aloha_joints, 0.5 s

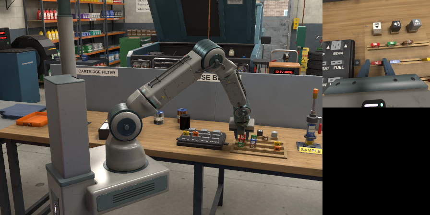R joints 21 49 24 96 30 14 103, 705 37 43, 45 36 -82, 63 -78 1, 38. Torso joints 544. Base. Camera -470 -1030 615, 54 80 -27, 83 -56 0
[0.374, 0.860, 0.419, 1.674, 0.531, 0.250, 1.804, 0.34, 0.544, 0.000, 0.000, 0.000]

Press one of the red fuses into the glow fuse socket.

[0.379, 0.879, 0.426, 1.672, 0.532, 0.235, 1.793, 0.34, 0.544, 0.000, 0.000, 0.000]
